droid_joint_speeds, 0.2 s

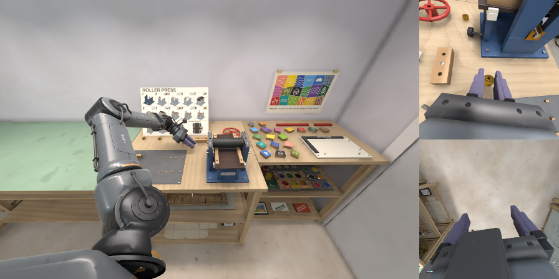R joints -18 139 35 110 -79 45 138, 420 -330 260, 0 0 -100, 0 -100 0, 94. L joints 54 125 -108 75 11 62 -103, 153 780 57, 71 -23 -67, -30 -95 1, 24. Torso joints 558. Base. Head 83 36. Camera 170 87 602, 10 80 -59, 99 -12 0

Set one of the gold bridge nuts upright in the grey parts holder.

[0.00, 0.00, 0.00, 0.00, 0.00, 0.00, 0.00, 0.00, -0.60, 0.14, 0.27, 0.25, -0.16, -0.28, 0.05, 1.00, 0.000, 0.000, 0.000, 0.00, 0.00, 0.00]
